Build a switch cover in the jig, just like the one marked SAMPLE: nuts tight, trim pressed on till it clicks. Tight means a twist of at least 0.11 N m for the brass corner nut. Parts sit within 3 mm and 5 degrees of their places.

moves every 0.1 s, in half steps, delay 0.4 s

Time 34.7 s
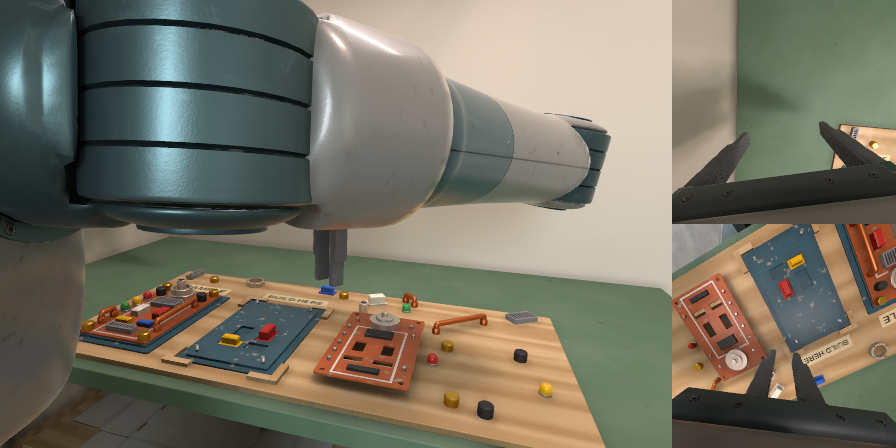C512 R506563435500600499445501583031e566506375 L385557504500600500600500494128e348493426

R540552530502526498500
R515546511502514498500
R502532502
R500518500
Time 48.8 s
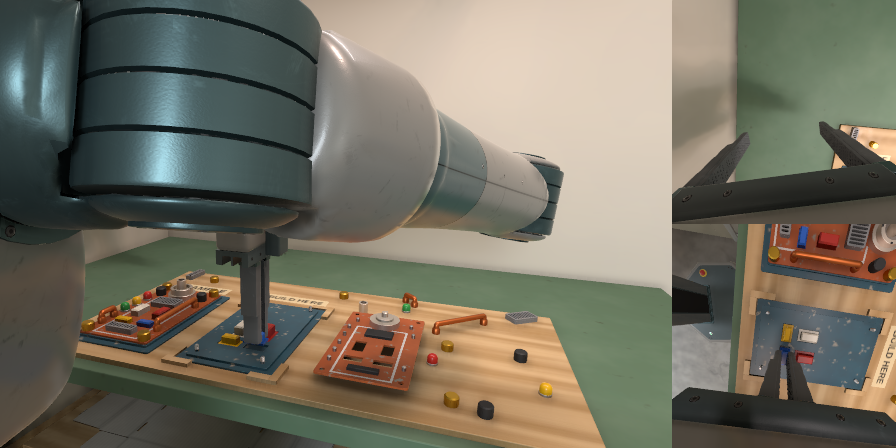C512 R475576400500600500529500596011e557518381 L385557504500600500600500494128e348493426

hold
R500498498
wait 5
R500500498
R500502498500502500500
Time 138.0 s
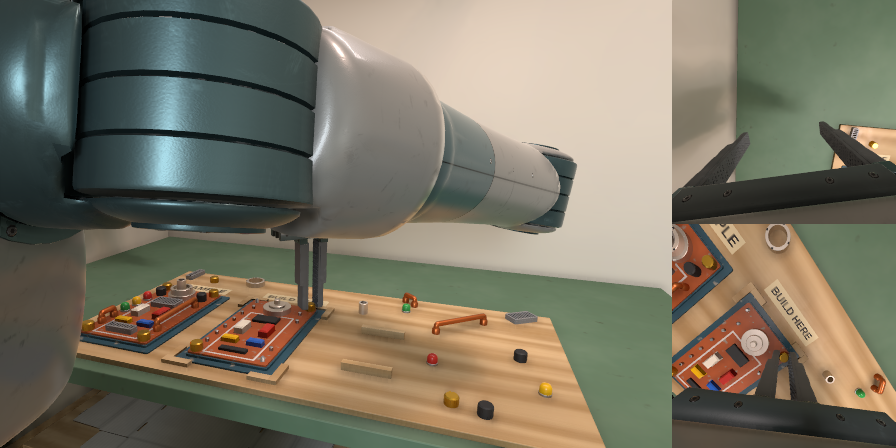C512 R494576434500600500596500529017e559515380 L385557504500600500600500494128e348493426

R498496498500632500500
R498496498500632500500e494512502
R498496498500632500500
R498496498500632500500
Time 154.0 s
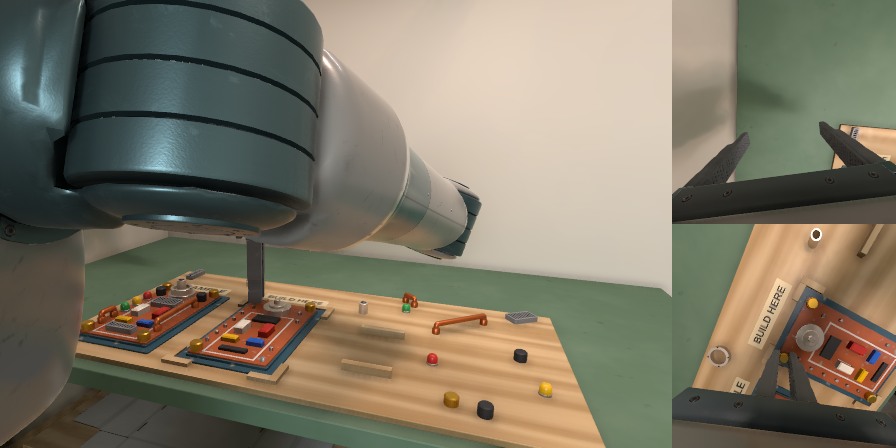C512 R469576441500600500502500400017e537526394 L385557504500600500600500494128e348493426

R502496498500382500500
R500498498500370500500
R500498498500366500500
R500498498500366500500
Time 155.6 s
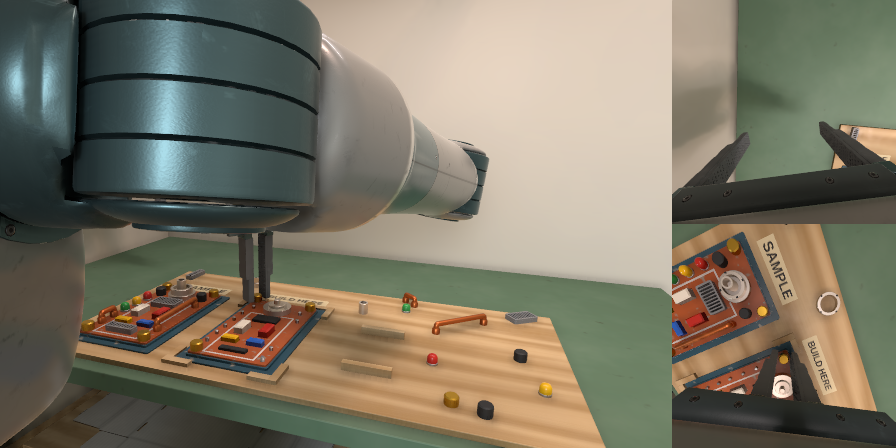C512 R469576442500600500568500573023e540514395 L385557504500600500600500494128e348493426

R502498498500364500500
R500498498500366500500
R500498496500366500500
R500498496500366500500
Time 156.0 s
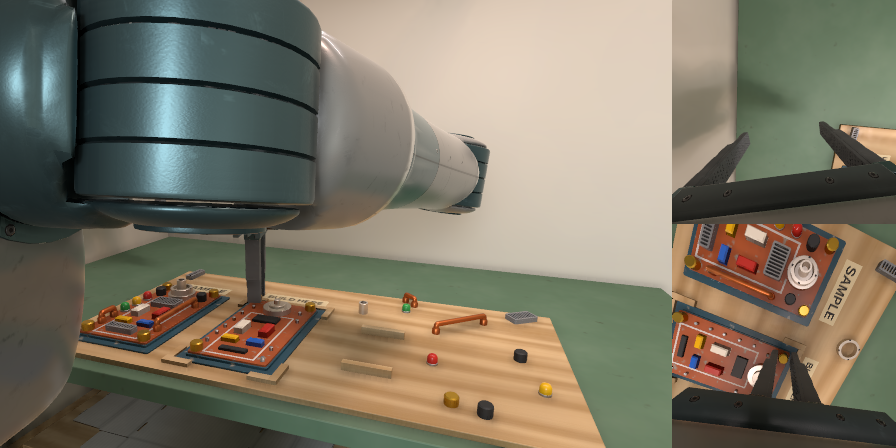C512 R469576442500600500486500599023e540511395 L385557504500600500600500494128e348493426

R500498498500366500500
R500498498500366500500
R500498498500366498500
R500498498500372498500
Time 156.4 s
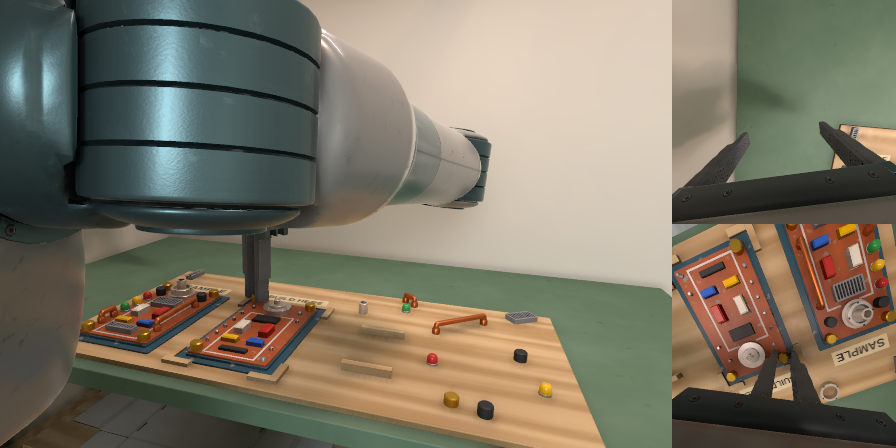C512 R469576442500600500419500559023e541509395 L385557504500600500600500494128e348493426

R500498498500408500500
hold
R500498498500484500500
R500498498500496500477
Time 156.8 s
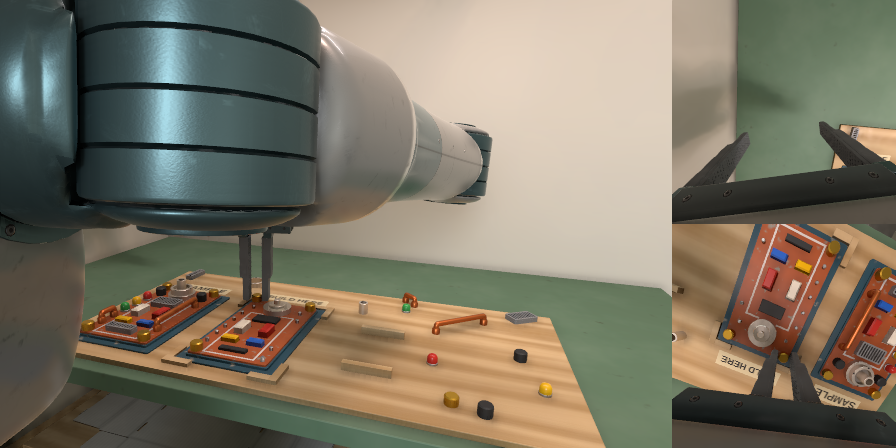C512 R469576442500600500401500484023e540508396 L385557504500600500600500494128e348493426

hold
hold
hold
R500498498500508500500
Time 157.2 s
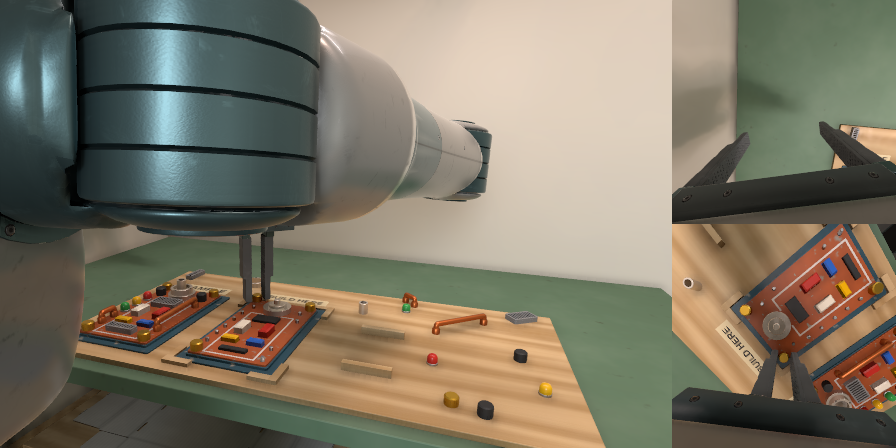C512 R469576442500600500411500455023e540507396 L385557504500600500600500494128e348493426

R500498498500548500500
R500498498500592500500e496502502
R500498498500624500500
R500498498500636500500
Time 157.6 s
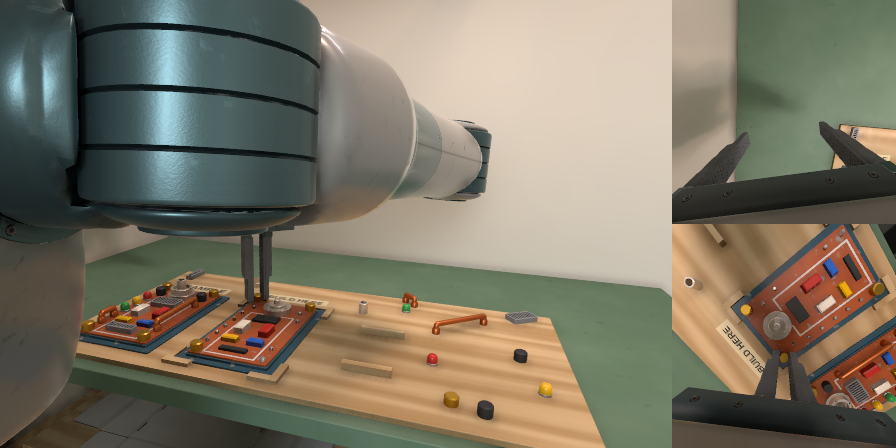C512 R469576442500600500410500456017e540507396 L385557504500600500600500494128e348493426

R498498498500640500500
R498498498500642500500
R498498498500642500500
R498498498500642500500
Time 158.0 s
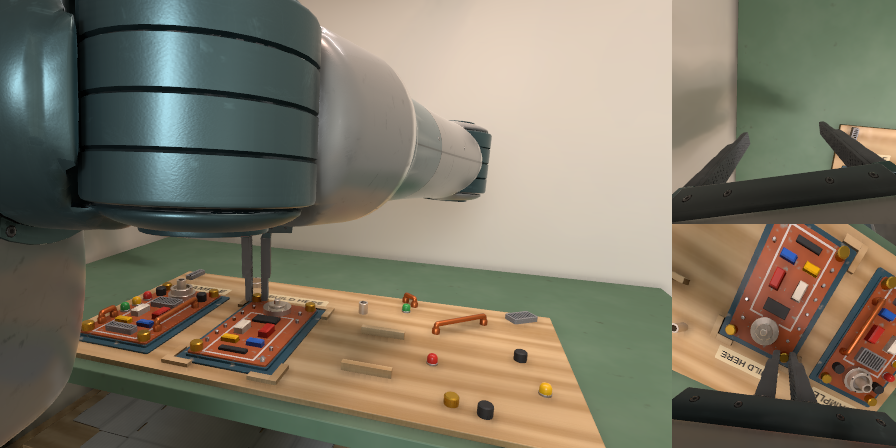C512 R469576442500600500401500516017e540508396 L385557504500600500600500494128e348493426

R498498498500642500500
R498498498502642500500
R496498498502642500500
R496498500500642500500
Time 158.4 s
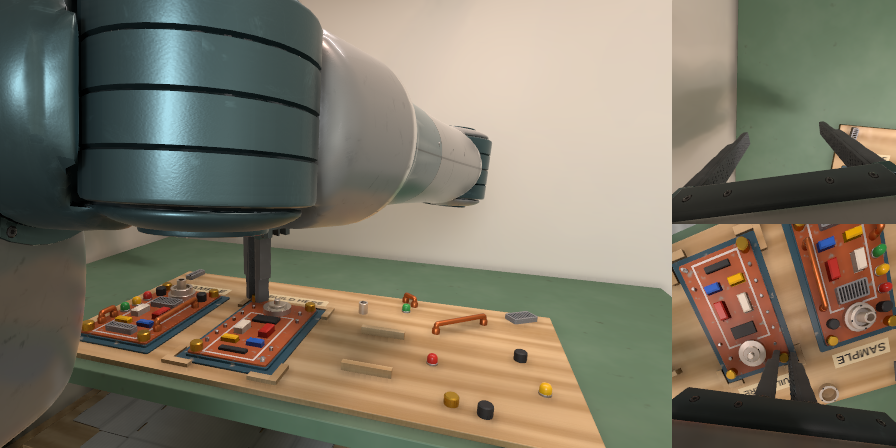C512 R469576442500600500446500584017e540510395 L385557504500600500600500494128e348493426

R496496500500642502500
R496496500502642502500
R496496500502642500500
R496496500502642500500
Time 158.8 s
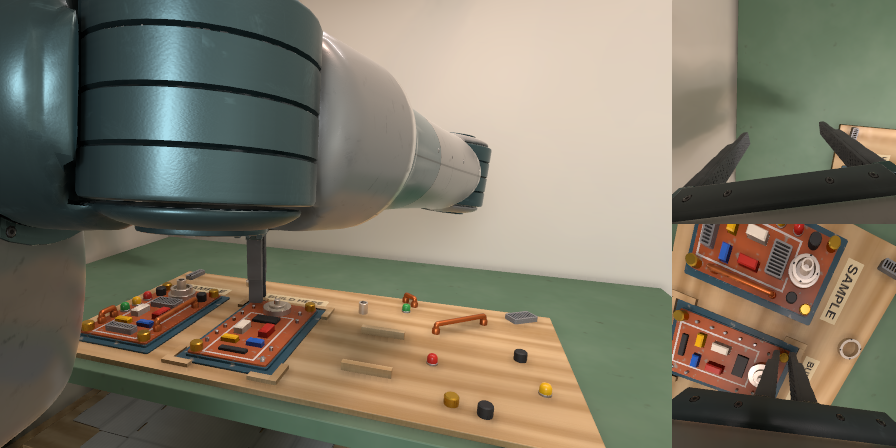C512 R469576441501600500516500599017e540511395 L385557504500600500600500494128e348493426

R498496502502642500500
R498496502502642500500
R498496502502642500500
R498496502502642500500e494512500
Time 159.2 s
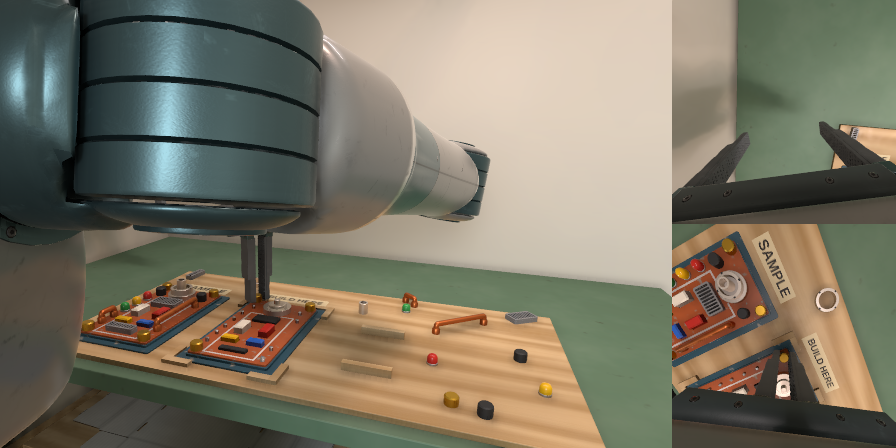C512 R469576441500600499589500546017e540515395 L385557504500600500600500494128e348493426

R498496502502642500500
R500496502502642498500
R500496502502642498500
R500496502502642498500
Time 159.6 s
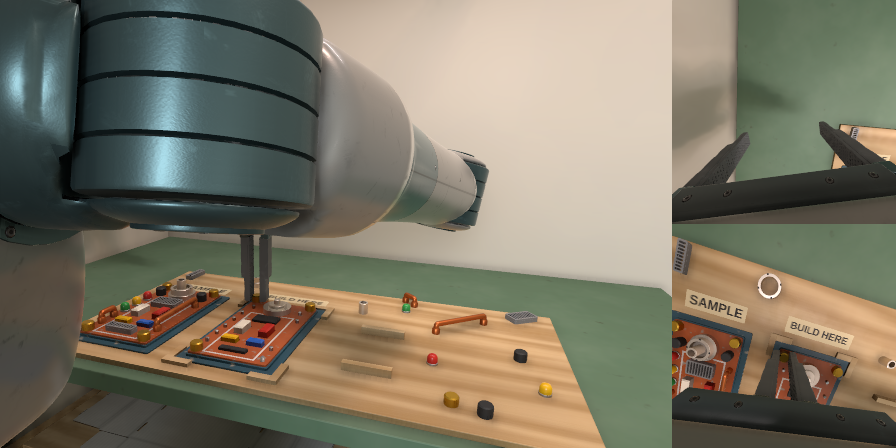C512 R469576441500600499593500464017e539518395 L385557504500600500600500494128e348493426

R500496500502642498500
R500496500502634500500
R500496500500596500500
hold
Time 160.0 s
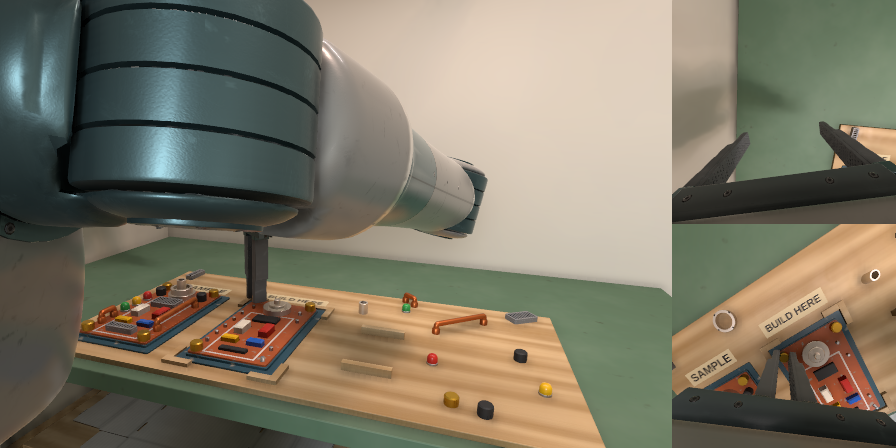C512 R469576441500600500536500407017e539520394 L385557504500600500600500494128e348493426

R500496500500518500500
hold
hold
hold
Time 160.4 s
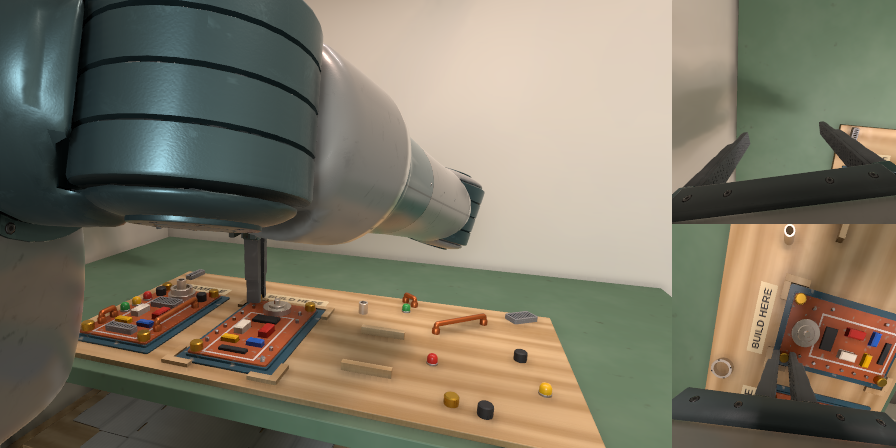C512 R469576442500600500476500403017e538523394 L385557504500600500600500494128e348493426

R500496500500500500515
R500496500500500500506
hold
hold
R502500496500474500500
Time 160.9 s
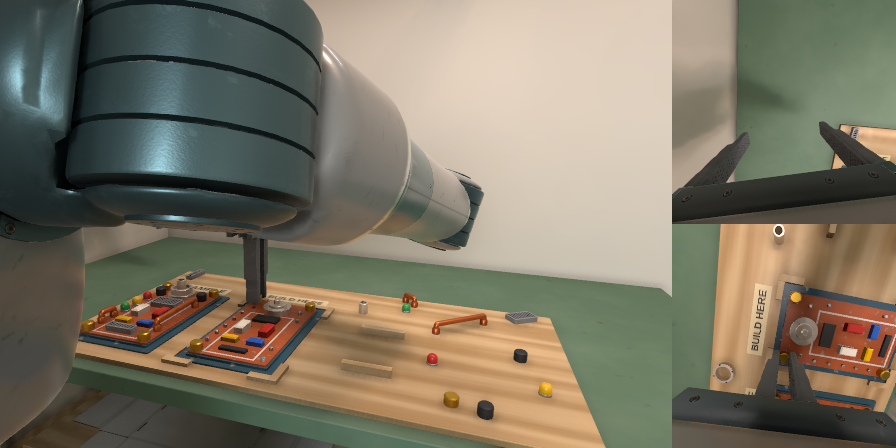C512 R469576442500600500474500404017e538523394 L385557504500600500600500494128e348493426

R502500496500430500500
R502498498502390500500
R500498498502368500500
R500498498500360500500
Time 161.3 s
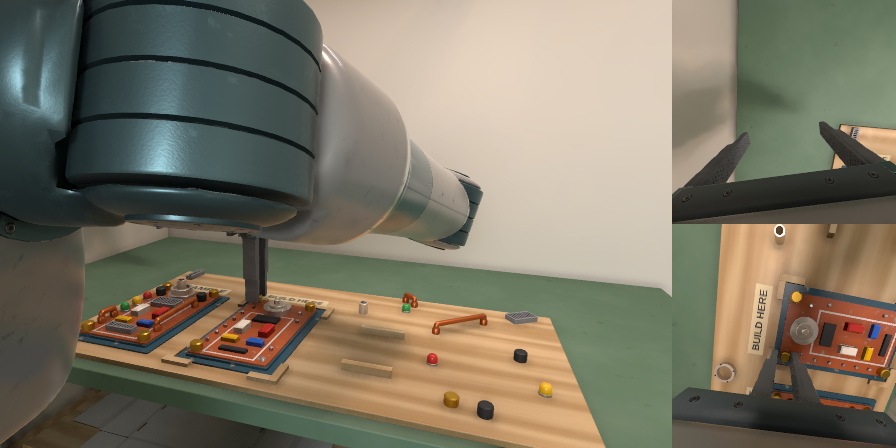C512 R469576442500600500474500403023e537523394 L385557504500600500600500494128e348493426

R500498498500358500500
R500498498500358500500
R500498498500358500500
R500496498500358500500
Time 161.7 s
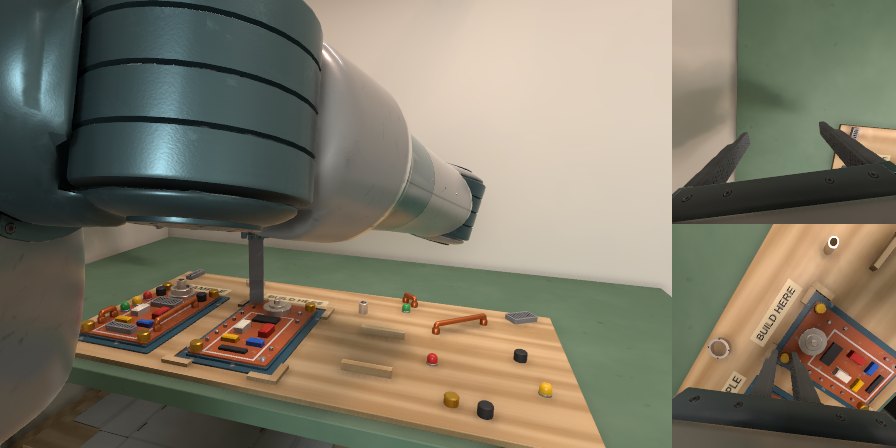C512 R469576442500600500535500406023e538520395 L385557504500600500600500494128e348493426

R500496498500358500500
R500498498500358500500
R502498498500358500500
R502498498500358500500
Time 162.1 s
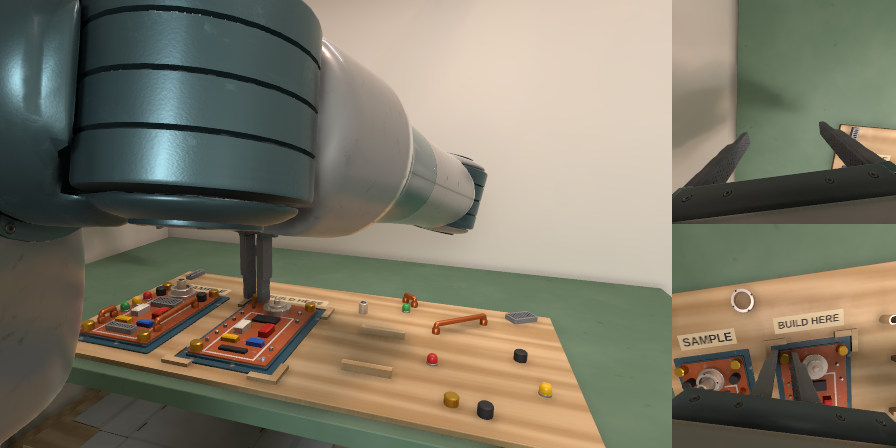C512 R469576442500600500593500463023e539517395 L385557504500600500600500494128e348493426

R500498498500358500500
R500498496500358500500
R500498498500358500500
R500496498500358500500
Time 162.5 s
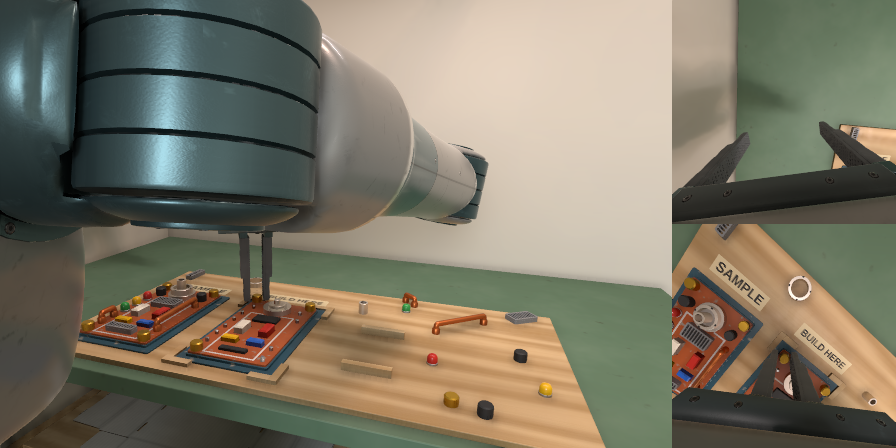C512 R469576442501600500594499535023e539515395 L385557504500600500600500494128e348493426

R500498498500358500500
R500498498498358500500
R500498498498358500500
R500498498500358500500
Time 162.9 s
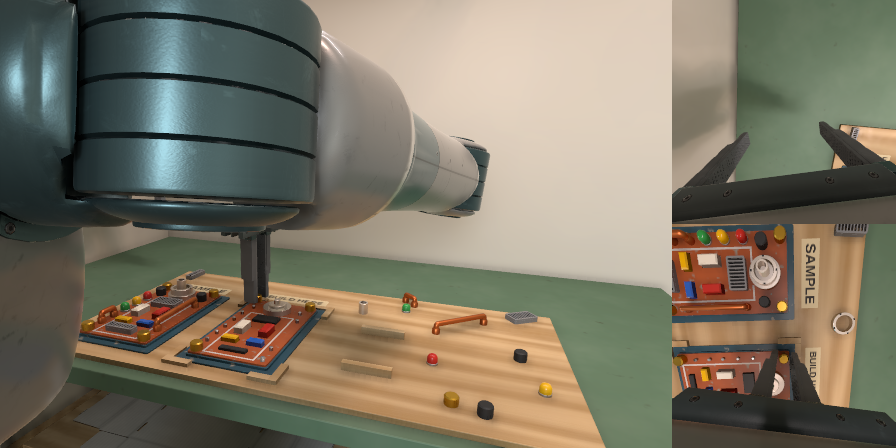C512 R469576442500600500526499596023e540512395 L385557504500600500600500494128e348493426

R500498498500358500500
R502498498500360500500
R502498498500360500500
R500498498500358500500
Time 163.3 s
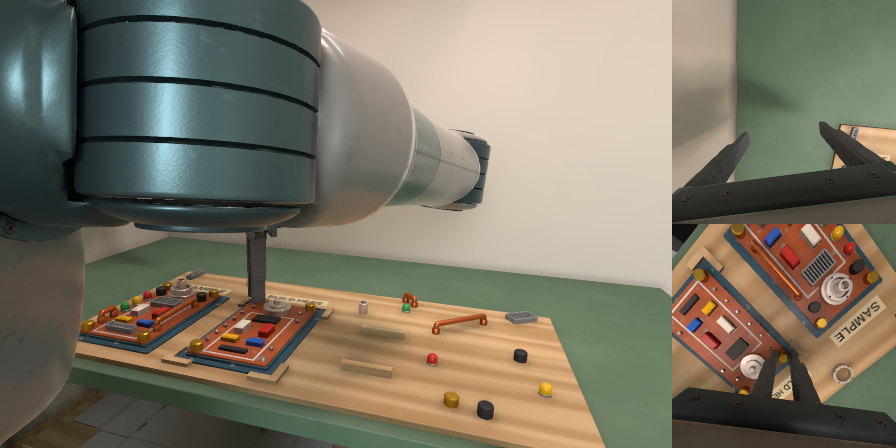C512 R469576442500600500446500584023e540510396 L385557504500600500600500494128e348493426

R500498498500358500500
R500498498500382500500
R500498498500428500500
hold
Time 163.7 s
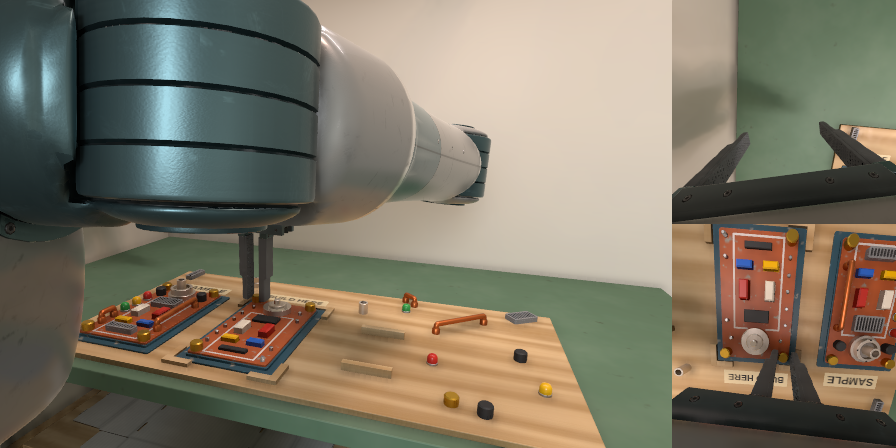C512 R469576442500600500401500517023e540508396 L385557504500600500600500494128e348493426

hold
R500498498500498500477
hold
hold
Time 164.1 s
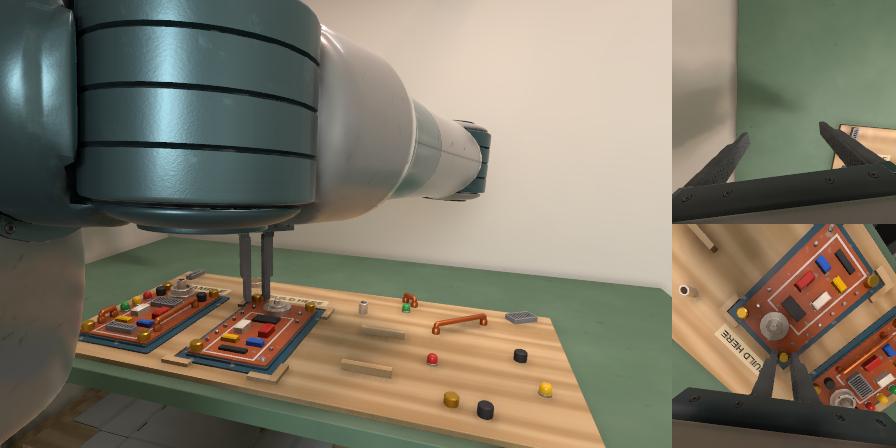C512 R469576442500600500410500457023e540507396 L385557504500600500600500494128e348493426

hold
R500498498502526500500
R500498498502570500500e496502502
R500498498500610500500
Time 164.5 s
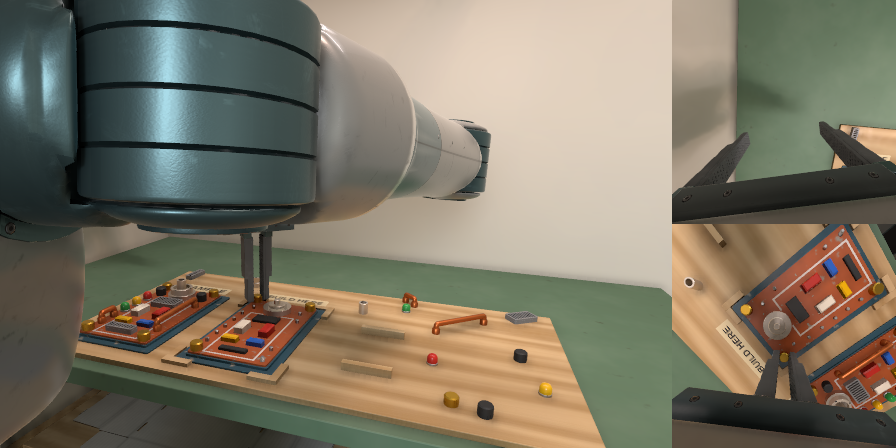C512 R469576442500600500411500455017e540507396 L385557504500600500600500494128e348493426

R500498498500632500500
R500498498500640500500
R498498498500642500500
R498498498500642500500
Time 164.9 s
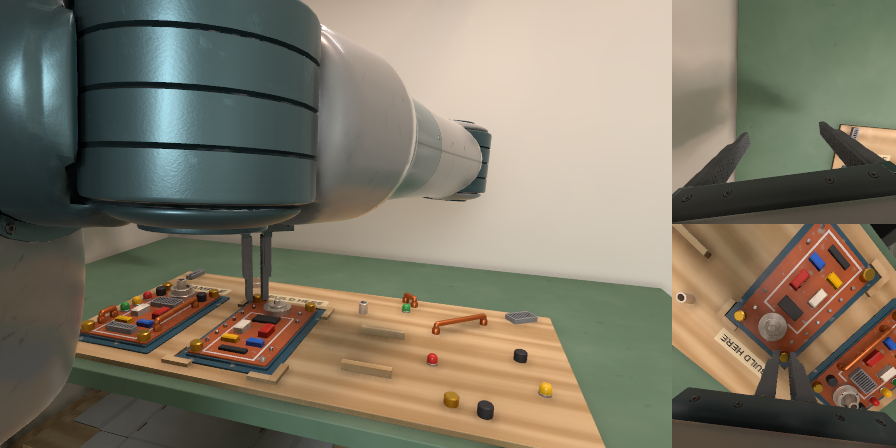C512 R469576442500600500401500486017e540507396 L385557504500600500600500494128e348493426

R498498498500642500500
R498498498500642500500
R496498498500642500500
R496498498500642500500
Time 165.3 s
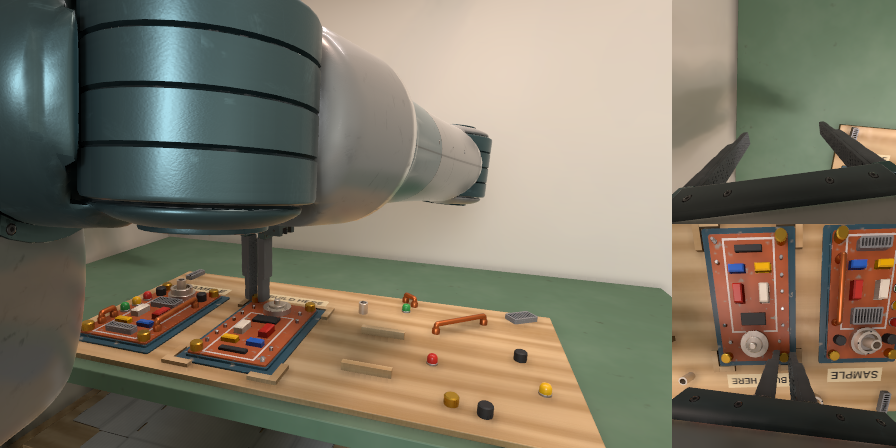C512 R469576442500600500422500563017e540509395 L385557504500600500600500494128e348493426

R496498498500640500500e494508502
R496498500502640500500
R496498500502642500500
R496498500502642500500
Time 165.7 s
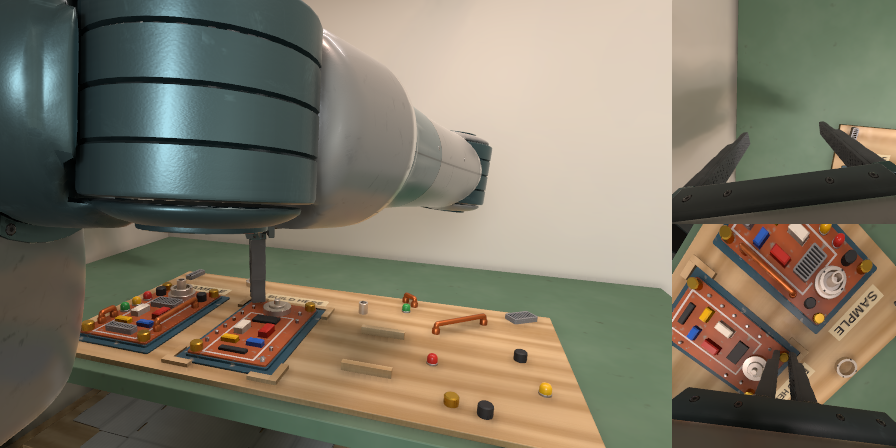C512 R469576441500600500495500600017e540511395 L385557504500600500600500494128e348493426

R496496502502642502500
R496496502502642502500
R498496502502642500500
R498496502502642500500
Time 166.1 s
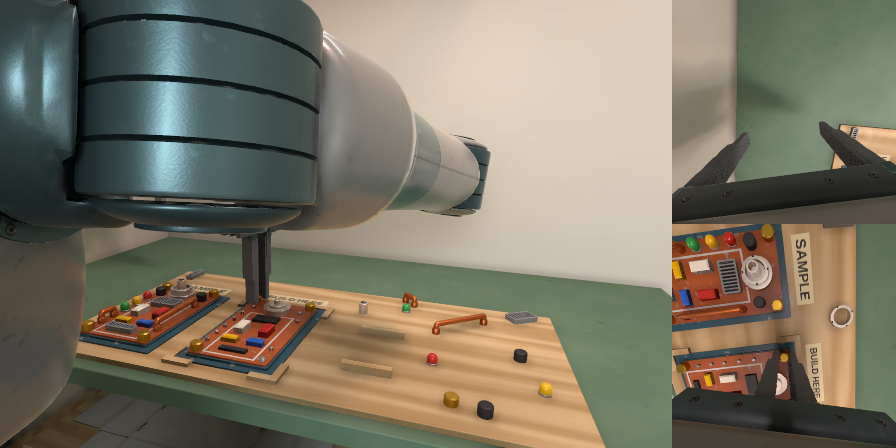C512 R469576441501600499570500571017e540513395 L385557504500600500600500494128e348493426

R498496502502642500500
R498496502502642500500
R498496502502642498500
R500496502502642498500
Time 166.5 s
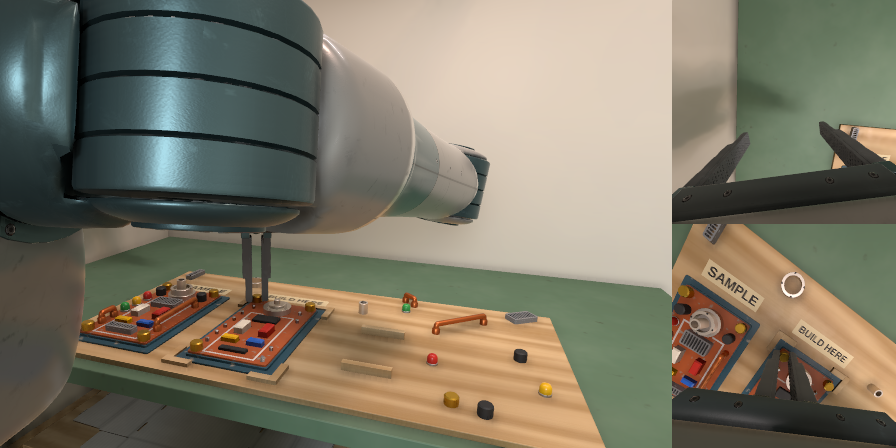C512 R469576441500600499600500495017e539516395 L385557504500600500600500494128e348493426

R500496502502642498500
R500496502502642498500
R500496502500642500500
R500496500500618500500
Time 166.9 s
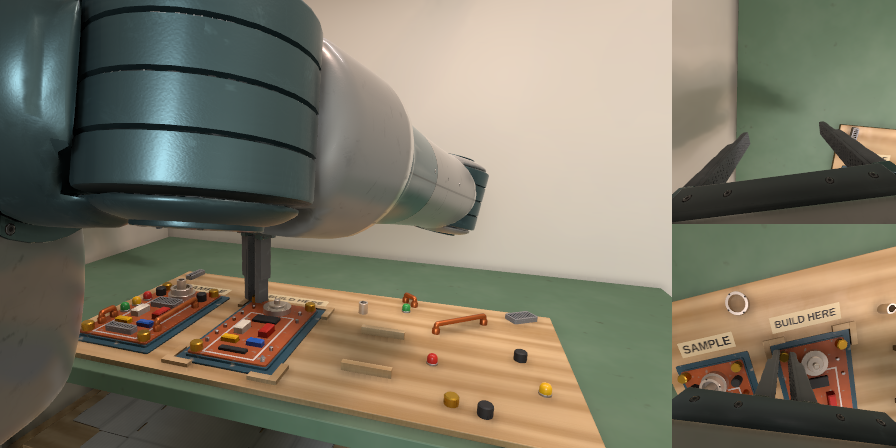C512 R469576441500600500563500423017e539519395 L385557504500600500600500494128e348493426

R502496500500574500500
hold
hold
hold
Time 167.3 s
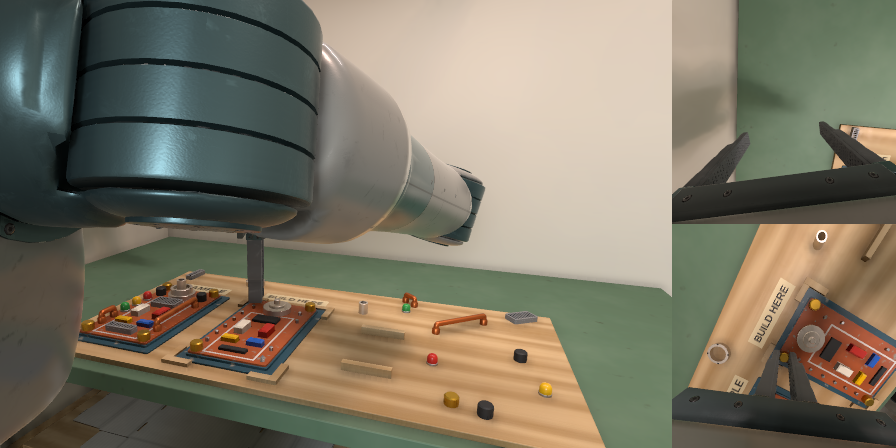C512 R469576442500600500488500401017e538523394 L385557504500600500600500494128e348493426

hold
R502496500500500500515
R502496500500500500506
hold
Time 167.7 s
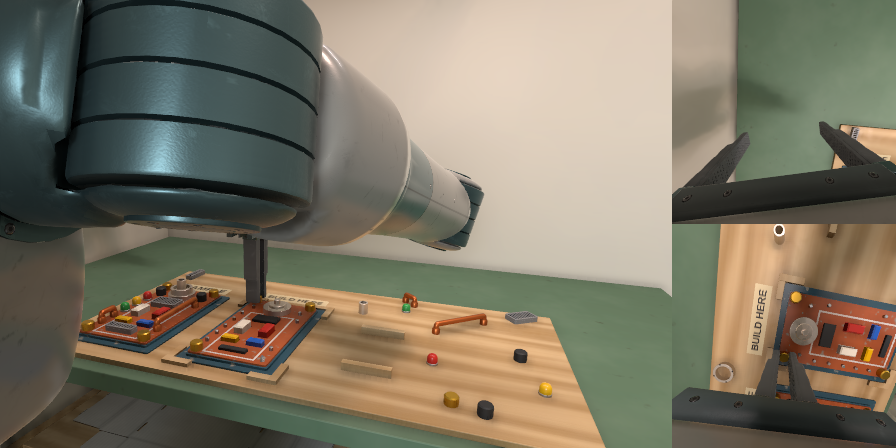C512 R469576442500600500474500403017e538523394 L385557504500600500600500494128e348493426

hold
R500500496500492500500
R500498496500452500500
R500498496500408500500
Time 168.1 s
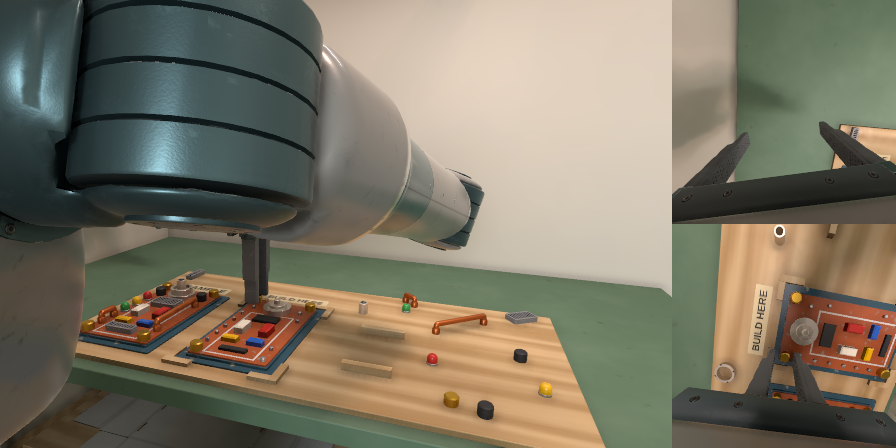C512 R469575442500600500474500404023e538523394 L385557504500600500600500494128e348493426

R500498498502376500500
R500498498502362500500
R500498498500360500500
R500496498500358500500
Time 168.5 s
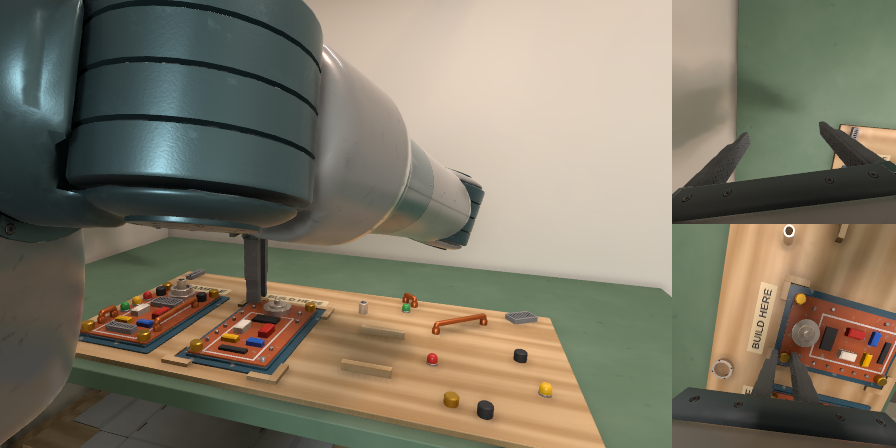C512 R469576442500600500496500400023e538522394 L385557504500600500600500494128e348493426

R500498498500358500500
R500498498500358500500
R500498498500358500500
R500498498500358500500
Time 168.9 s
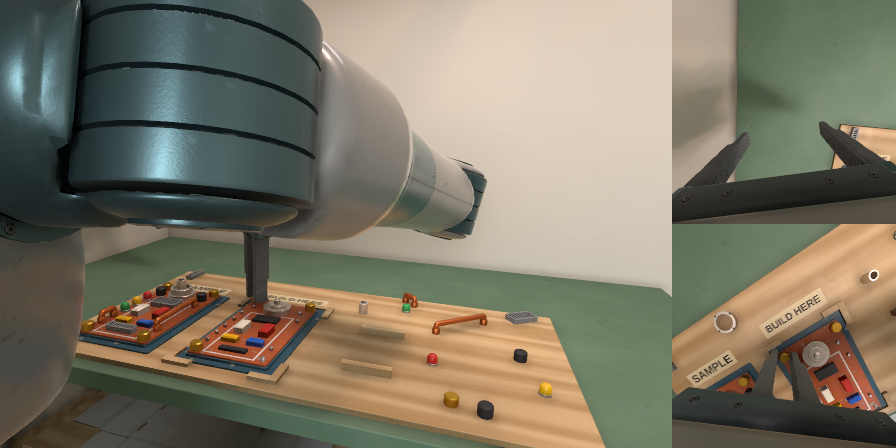C512 R469576442500600500570500429023e539519395 L385557504500600500600500494128e348493426

R500498498500358500500
R502498498500358500500
R502498498500358500500
R500498498500358502500
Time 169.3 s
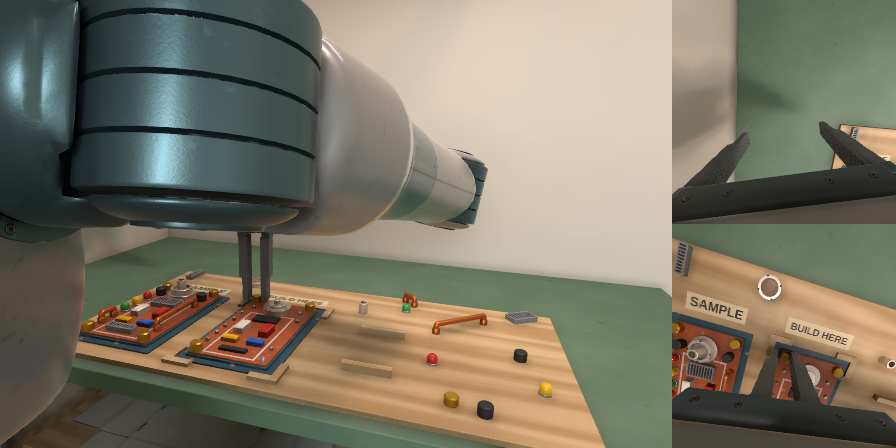C512 R469576442500600500600500505023e539516395 L385557504500600500600500494128e348493426

R500498498500358500500
R500498498500360500500
R500496498500360500500
R500498498500358500500
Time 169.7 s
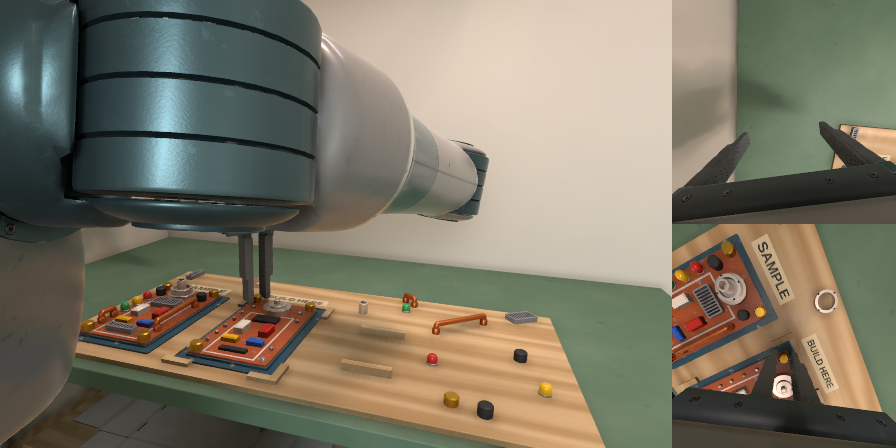C512 R469576442500600500563500577023e540513395 L385557504500600500600500494128e348493426

R500498498500358500500
R500498498500358500500
R500498498500358500500
R500498498500358500500
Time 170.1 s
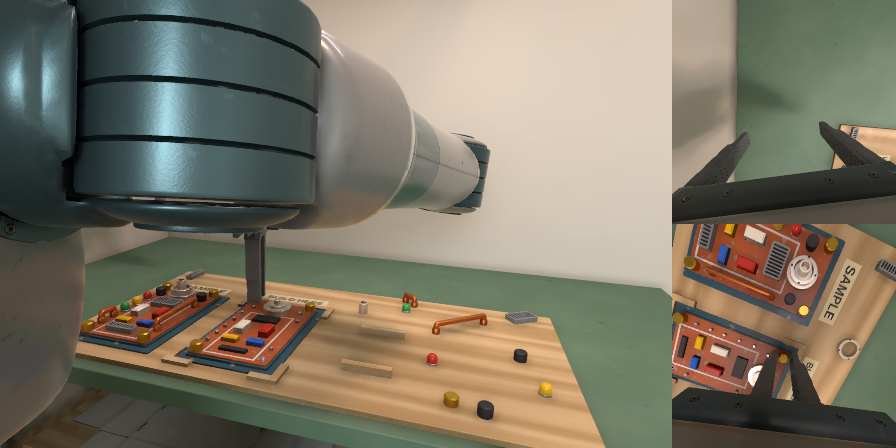C512 R469576442500600500485500599023e540511395 L385557504500600500600500494128e348493426

R502498498500358500500e496484504
R502498498500358498500
R502498498500358498500
R500498498500366500500
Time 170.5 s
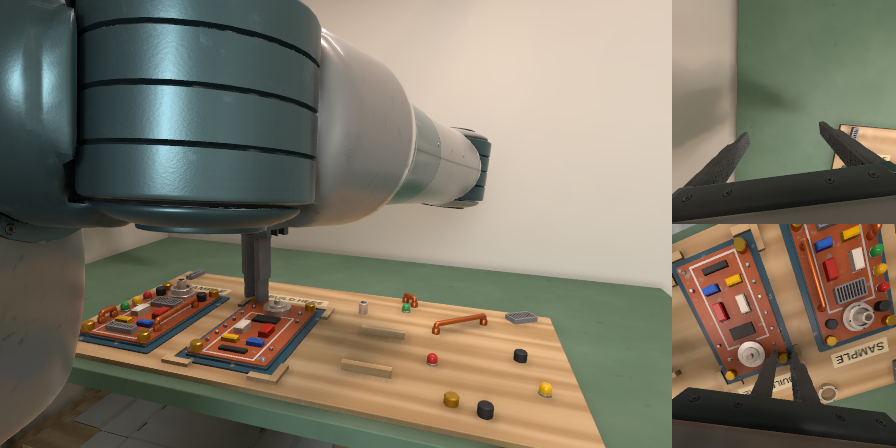C512 R469576442500600500417500555023e540509395 L385557504500600500600500494128e348493426

R498498498500404500500
R500498498
hold
R500498498500496500477
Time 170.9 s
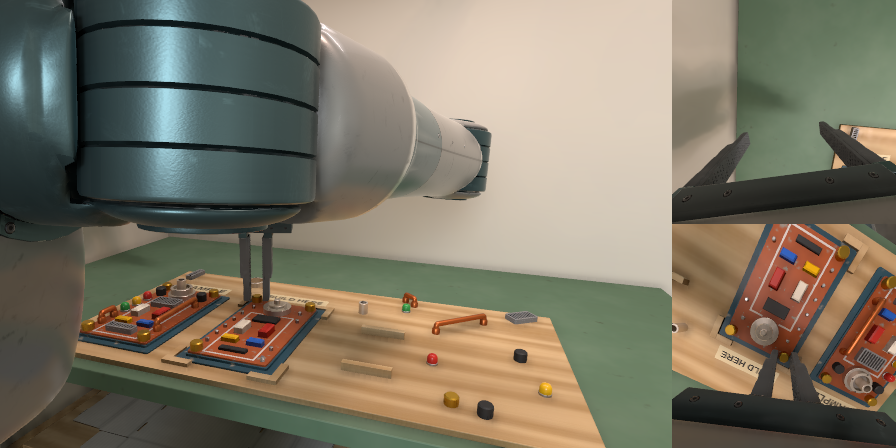C512 R469576442500600500403500476023e540507396 L385557504500600500600500494128e348493426

hold
R500498496
hold
R500498496500508500500
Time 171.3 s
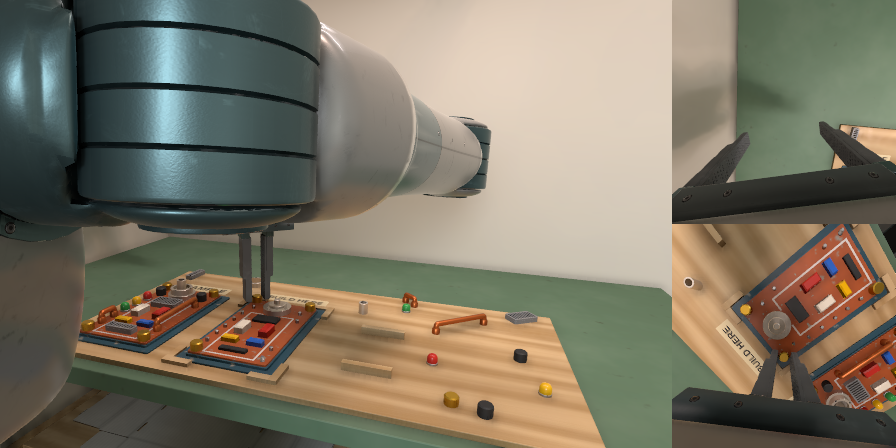C512 R469576442500600500411500455017e540506396 L385557504500600500600500494128e348493426

R500498496500546500500
R500498496500592500500
R500498496500624500500
R500498496500638500500
R500498498500642500500
